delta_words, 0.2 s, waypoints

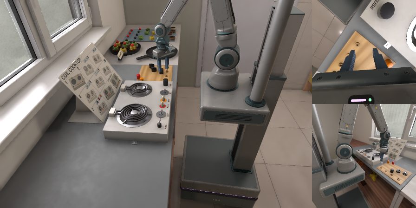R 17 561 1079, 0 100 -1, -79 -1 -62, 42. Base. Camera 668, -3 60 80, 100 4 0

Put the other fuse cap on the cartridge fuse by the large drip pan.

R left 6 down 5 away 65 ccw 25 B500500500
